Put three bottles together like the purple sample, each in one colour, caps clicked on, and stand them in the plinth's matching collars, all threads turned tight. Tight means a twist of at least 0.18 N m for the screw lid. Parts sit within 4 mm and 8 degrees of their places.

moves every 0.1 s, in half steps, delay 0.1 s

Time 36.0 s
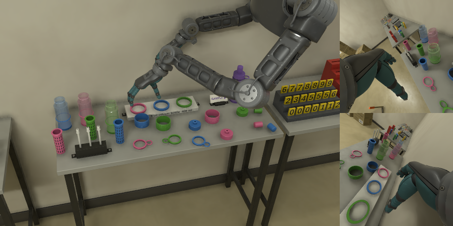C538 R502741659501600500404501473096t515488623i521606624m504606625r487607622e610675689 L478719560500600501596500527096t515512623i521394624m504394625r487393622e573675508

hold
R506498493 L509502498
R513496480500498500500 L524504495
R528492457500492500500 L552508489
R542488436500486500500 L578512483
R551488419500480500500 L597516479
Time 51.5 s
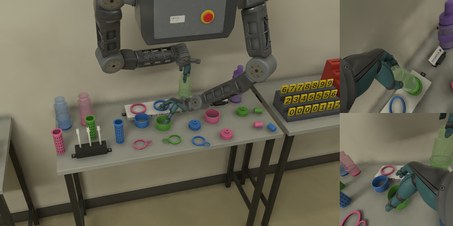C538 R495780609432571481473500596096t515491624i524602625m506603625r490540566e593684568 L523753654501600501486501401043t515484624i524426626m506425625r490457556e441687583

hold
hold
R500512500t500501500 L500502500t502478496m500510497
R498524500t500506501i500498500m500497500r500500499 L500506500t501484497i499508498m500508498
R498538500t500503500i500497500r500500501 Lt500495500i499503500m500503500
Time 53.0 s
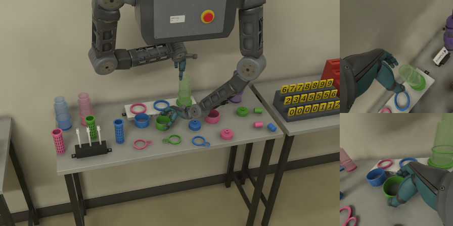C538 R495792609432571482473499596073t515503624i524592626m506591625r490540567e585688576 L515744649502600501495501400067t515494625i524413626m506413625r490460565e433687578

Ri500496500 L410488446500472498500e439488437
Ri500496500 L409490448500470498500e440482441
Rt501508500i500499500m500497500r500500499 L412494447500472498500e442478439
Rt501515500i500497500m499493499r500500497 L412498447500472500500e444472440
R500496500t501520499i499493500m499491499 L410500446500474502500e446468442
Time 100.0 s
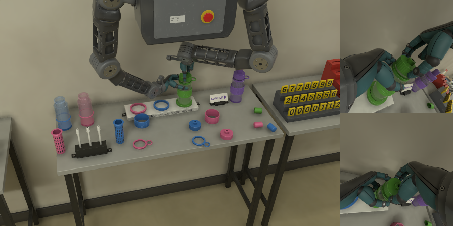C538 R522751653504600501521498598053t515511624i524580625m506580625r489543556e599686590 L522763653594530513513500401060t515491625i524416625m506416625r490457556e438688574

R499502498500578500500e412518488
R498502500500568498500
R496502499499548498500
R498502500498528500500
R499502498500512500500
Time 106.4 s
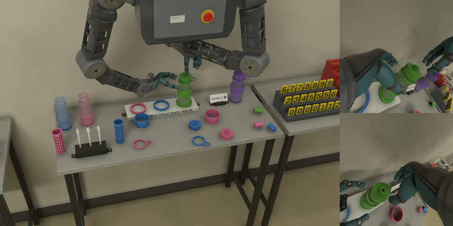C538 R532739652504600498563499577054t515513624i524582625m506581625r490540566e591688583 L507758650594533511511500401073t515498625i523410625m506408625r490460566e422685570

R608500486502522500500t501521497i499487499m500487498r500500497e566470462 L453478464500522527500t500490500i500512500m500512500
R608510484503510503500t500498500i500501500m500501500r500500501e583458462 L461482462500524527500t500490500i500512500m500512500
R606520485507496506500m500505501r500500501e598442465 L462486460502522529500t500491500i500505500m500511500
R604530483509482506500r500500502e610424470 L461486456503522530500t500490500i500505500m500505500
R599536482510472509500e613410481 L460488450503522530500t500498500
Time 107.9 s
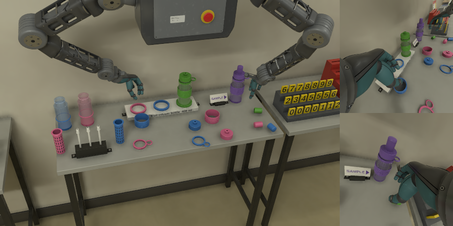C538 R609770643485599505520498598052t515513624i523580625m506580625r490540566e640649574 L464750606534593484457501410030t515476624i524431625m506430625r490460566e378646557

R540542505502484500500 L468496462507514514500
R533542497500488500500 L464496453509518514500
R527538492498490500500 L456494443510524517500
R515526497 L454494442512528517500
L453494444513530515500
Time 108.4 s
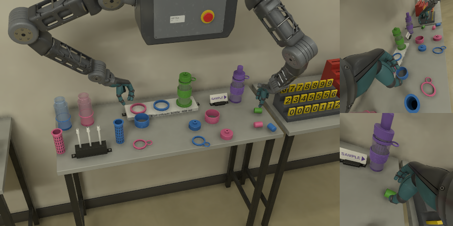C538 R620783642483599501505499600052t515513624i523580625m506580625r490540566e621667562 L451748591515598490440501420030t515476624i524431625m506430625r490460566e375634547

L457494445510532510500
L460494450508534508500
R498500500 L463494455507534506500
L467494457507536506500
L470494462505536503500
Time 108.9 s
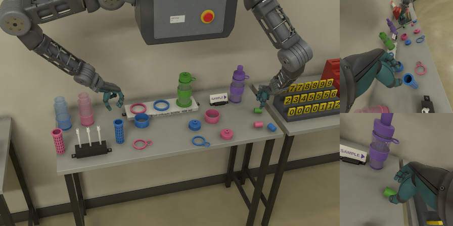C538 R620784642484599501505499600052t515513624i523580625m506580625r490540566e620667562 L440747578504600496418501443030t515476624i524431625m506430625r490460566e373624542

L471494465502536500500
L473496467502536500500
L473498467502536500500
L473502467502536500500
L475506467502536500500
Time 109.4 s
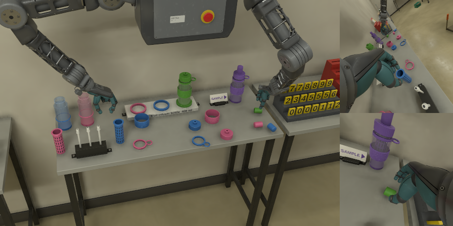C538 R620784642484599502505499600052t515513624i523580625m506580625r490540566e620667562 L433745569502600498404501471030t515476624i524431625m506430625r490460566e373619542

L477512468500534500500
L476522470500534502500
L483528478502526500500
L491532488500514500500
L495524495500506500500
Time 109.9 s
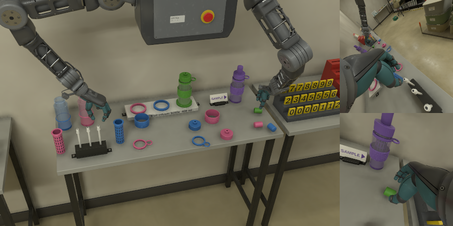C538 R620784642484599502505499600052t515513624i523580625m506580625r490540566e620667562 L427750561501600500400501501030t515476624i524431625m506430625r490460566e373621542

L498510500
hold
hold
L500502500t500498500i500501500m500501500
L500508502t500496500
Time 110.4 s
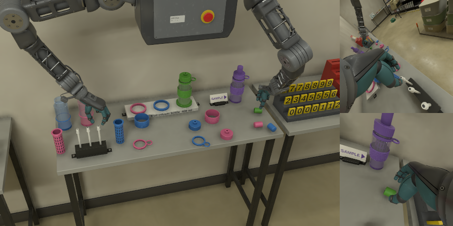C538 R620784642484599502505499600052t515513624i523580625m506580625r490540566e620667562 L426753561501600500400501504030t515476624i524431625m506430625r490460566e373623542

L498518501t500494499i499502499m500502499r500500498
L498528501t500499500i500501500m500501500r500500501
L500532502t500496499i500502500m500503499r500500499
L500530502t500499501i500503501m500504501r500500501
L500522500500500502500t500499500i499500500m500501500
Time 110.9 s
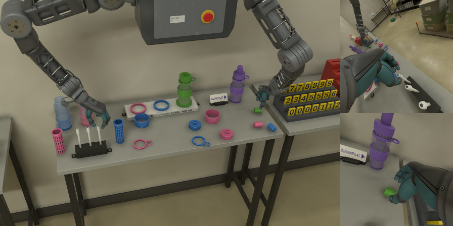C538 R620784642484599502505499600052t515513624i523580625m506580625r490540566e620667562 L426759561501600500400501504022t515470624i524433625m506433625r490460565e374628543

L500512500500502502500t500496499i500502499m500502499r500499498
Lt500496500i500505500m500505500r500500501
Li501504500m500504500r500500501
Lt500498501i500503501m500503501
Lt500497500i500505500m500504500
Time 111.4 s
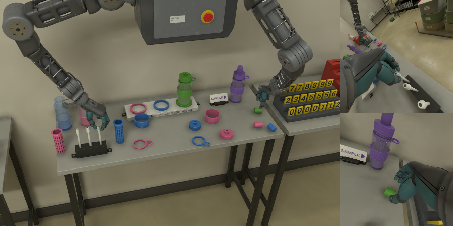C538 R620784642484599502505499600052t515513624i523580625m506580625r490540566e620667562 L426762561500600500400500505013t515467624i524438625m506439625r490460566e375631544

Lt500496500i500505500m500504500
Lt500495500i500506500m500505500
Li500505500m500505500
Lt500501500i500506500m501500500
Lt500495498i499502499m500501499r500500499
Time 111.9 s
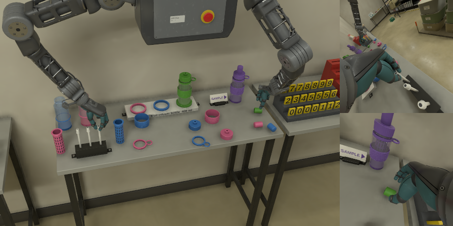C538 R620784642484599502505499600052t515513624i523580625m506580625r490540566e620667562 L426761561500600500400500505005t515464625i524444626m506443626r490460566e375631544

Lt500492497i499502498m500502498r500500497
L500498500i499500499
L500482498t501495499r500500497
L500464500r500500497
L498438500i500503499r500499498
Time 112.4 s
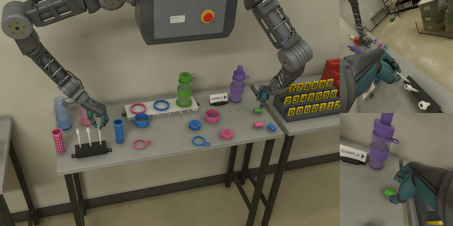C538 R620784642484599502505499600052t515513624i523580625m506580625r490540566e620667562 L426759561500600500400500505005t515463624i524444626m506442625r490460563e374630543

L503416505
L516408520498508500500
L534412539498518500500t501495498r500500499
L551424557496526499500t501494498m500504499
L557436566494530499500
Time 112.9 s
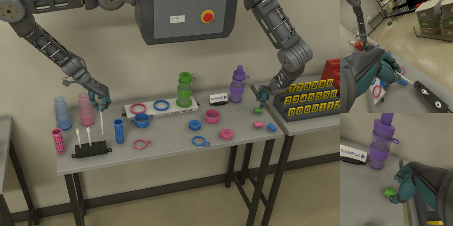C538 R620784642484599502505499600052t515513624i523580625m506580625r490540566e620667562 L431736567500600499401500514004t515463624i524444626m506442625r490459561e372614541

L561446572494532501500i499503499r500499499
L563450572495532503500
L567454573495526503500
L571458574496520501500
L576462571498514501500
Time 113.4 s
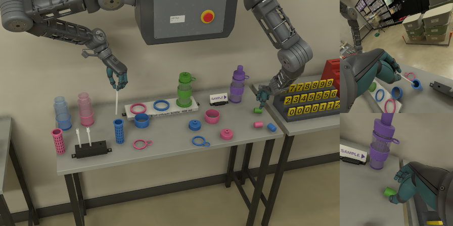C538 R620784642484599502505499600052t515513624i523580625m506580625r490540566e620667562 L448722586497600494408500540004t516463624i524444626m507443626r490458559e372626548

L578466569498506501500
L581470566498496500500e529572570
L584472564498490500500
L584476562500484500500
L588478561500478498500
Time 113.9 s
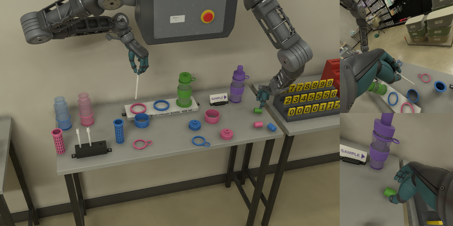C538 R620784642484599502505499600052t515513624i523580625m506580625r490540566e620667562 L470713605496600492408500540004t516463624i524444626m507443626r490458559e380648566

L586480563502478499500
L583480566502480499500
L583480566502480499500
L583480568504482499500
L580482572504484499500
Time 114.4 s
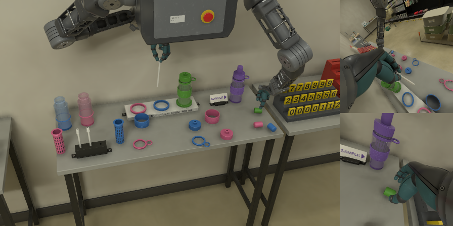C538 R620784642484599502505499600052t515513624i523580625m506580625r490540566e620667562 L493708623498600493402500521004t516463624i524444626m507443626r490458559e394662584

L577482575504486499500
L575484577506488499500
L573486576507488497500
L571494574507488497500e563502556
L565504566506490499500
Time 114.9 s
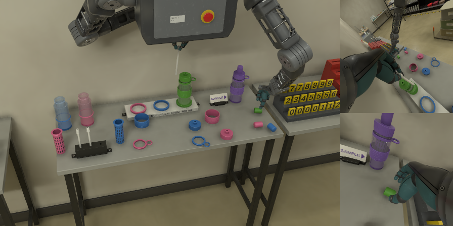C538 R620784642484599502505499600052t515513624i523580625m506580625r490540566e620667562 L516704646500600498400500508004t516463624i524444626m507443626r490458559e416668605

L543514545504494499500
L522518521502496499500
L506514508502498500500
Lm499504498r500500499
hold
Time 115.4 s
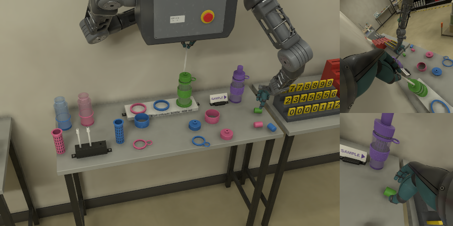C538 R620784642484599502505499600052t515513624i523580625m506580625r490540566e621667562 L522707653500600500400500504004t516463624i524444626m507443626r490458559e423668609

hold
L498504500503500497500
L496510501506500493500
L496512501506500493500
L496510499504500493500
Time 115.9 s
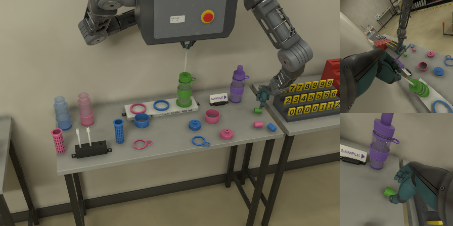C538 R620784642484599502505499600052t515513624i523580625m506580625r490540566e621667562 L522708653503600503400503504004t516463624i524444626m506443625r490458559e421669607

L498506500503500495500
hold
hold
hold
L499502496
L497502493
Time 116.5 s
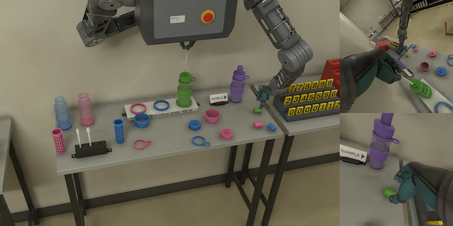C538 R620784642484599502505499600052t515513624i523580625m506580625r490540566e621667562 L521709653506600504400506504004t516463624i524444626m506443625r490458559e420670605

hold
hold
hold
L500504500
L500508500
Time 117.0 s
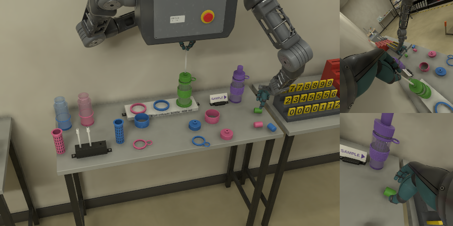C538 R620784642484599502505499600052t515513624i523580625m506580625r490540566e621667562 L521710652506600504400506504004t516463624i524444626m506443625r490458559e420670605

L500512500
L500512500
hold
hold
hold
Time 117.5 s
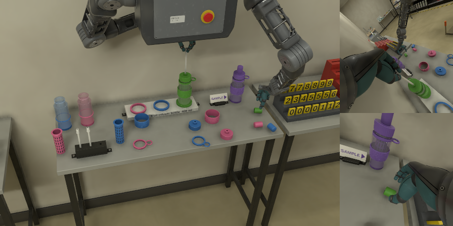C538 R620784642484599502505499600052t515513624i523580625m506580625r490540566e621667562 L521712652506600504400506504004t516463624i524444626m506443625r490458559e420671604

R500510500t500503500i500499500m500499500 L501510502t500491497i499505498m500506497
R500522500500500498500t500507500i500497500m500497500r500500498 L501522504t500488496i498506497m500507496r500500499
R498536500t500505500i500495500m500495500r500500499 L501534504i498506498r500499498
R499544498t500504500i500495500m500495500r500500501 L501542504
R499540498t500501500i500499500m500499500r500500501 L500556502t501488496
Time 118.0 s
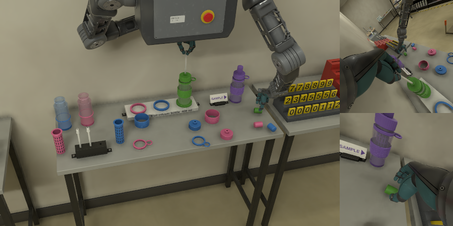C538 R620790642484599502505499600043t515519624i523577625m506576625r490540565e615672563 L521717653506600504400506504003t515462624i523445625m506443625r490457557e421672604

R500528500t500506499i500498500m500498499r500500499 L500566500i499505498m500507497r500500499
R502514500t500504500i500496500m500495500r500500499 L500570498
Rm500496500r500500501 L500570500
Rt500502500i500496500m500496500r500500501 L500562500
Rt500503500i500496500m500496500 L500552500
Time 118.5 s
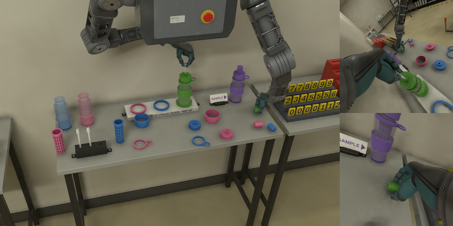C538 R620795642484599502505499600033t515523624i523572625m506571625r490540566e609677567 L521735653506600504400506504003t515462624i524445625m506443625r490457556e425675600

Ri500496500m500496500 L500538500
Rt499503500i500496500m500496500 L500524500500500500500t500491497i499504499m500505498
Rt499499500i500496500m500501500 Lt500497499i500501499m500502499
Ri500495500m500501500 L500502500t500501500i500499500m500499500
Rt500504499i500499499m500498499 Lt500503500i500497500m500497500
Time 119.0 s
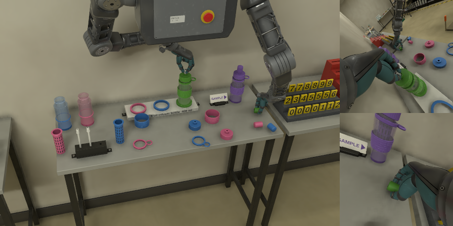C538 R620795642484599502505499600028t515524624i524567625m506568625r490540566e609677566 L522743653506600504400506505004t515463624i524445625m506443625r490457556e427677599

R500498500t501511498i500498499m500495499r500500497 L500498500t500505500i500495500m500495500
R500484500t502515497i499497499m500493498 L500484500t500512500i501487500m500488500r500502504
R500468500t502513497i499495499r500500497 L496472499t500506500i500493500m500494500r500501505
R494456499499498494500i499494498m500493498r500500497 L482470496t500514500i500485500m500486500r500501505
R484450498500496490500t501511497i499493498 L465474490t500522500i499478500m500478500r500501506
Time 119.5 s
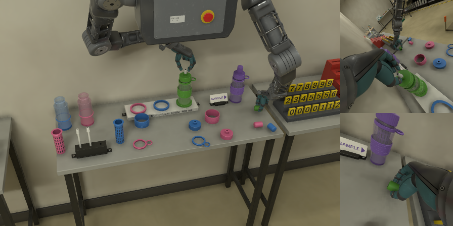C538 R620790642485599501505499600025t516527624i523567625m506567625r490540563e613674564 L521739653506600504400506505024t515473624i524434625m506433625r490458560e426677599

R478448499500496490500r500500497 L458476488t500524500i500477500m500478500
R468446497501494488500r500501497e617404570 L447478488t500516500m500486500
R460440489501490480500e590412574 L431480486502502500500r500500502
R446440477498490473500t500512497i500494499r500501497e558432559 L413486478
R441442478499488469500e534456541 L405490476500502502500
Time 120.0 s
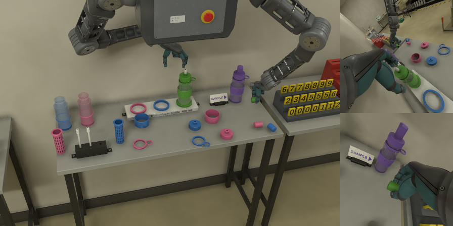C538 R612775640501600502498498600025t516526624i523566625m507567625r490541558e639652575 L505733649506600505400505505074t515498625i524409625m507409625r490460566e414673594

R439444480501486467500e515480524 L403490476
R439446482502486466500r500501499 L400492473500502502500
R438448484502486466500 L398494472
R435450487504486466500 L400496473500504500500e439454455
R433450489506484466500 L400498471500504502500
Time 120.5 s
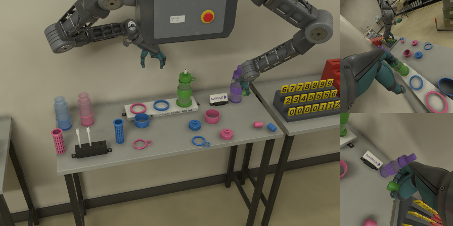C538 R597759635531595506485499599025t515526624i524566625m507567625r490542556e643646580 L478730642505600505400504507074t515498625i524409625m507409625r490460566e395665581

R430448492507484469500 L400500471500504502500
R429446498507484469500 L402502469498504501500
R425446503509482469500 L403504467496506501500
R420448508509480469500 L403508465498506501500
R416448516509480471500 L404512463497506503500
